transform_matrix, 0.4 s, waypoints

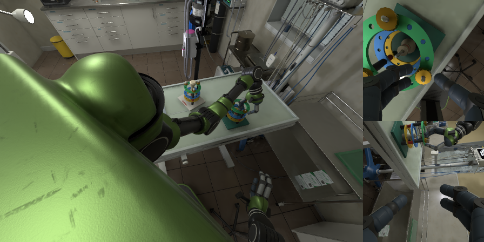R 407 -72 198, 90 40 -17, 16 7 99, 49, tips 0 -34 145, 12 33 146, -12 33 146. L 702 206 169, 0 0 -100, 5 -100 0, 33, tips 0 25 145, 12 -24 147, -12 -26 147. Base. Head 52 57. Camera 76 55 812, 34 43 -84, 79 -62 0
right matrix: -0.410 0.156 0.899 0.407 0.912 0.065 0.405 -0.072 0.005 0.986 -0.169 0.198; gripper: 0.049; thumb: 0.000 -0.034 0.145; index: 0.012 0.033 0.146; middle: -0.012 0.033 0.146
left matrix: 0.999 0.053 -0.002 0.702 0.053 -0.999 -0.001 0.206 -0.002 0.001 -1.000 0.169; gripper: 0.033; thumb: 0.000 0.025 0.145; index: 0.012 -0.024 0.147; middle: -0.012 -0.026 0.147
base: 0.000 0.000 0.000
head: 0.907 0.987

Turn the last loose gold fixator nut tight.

right matrix: -0.410 0.157 0.899 0.408 0.912 0.066 0.404 -0.072 0.005 0.985 -0.170 0.197
left matrix: 0.996 0.089 -0.004 0.702 0.089 -0.996 -0.001 0.207 -0.005 0.001 -1.000 0.189; middle: -0.012 -0.025 0.147
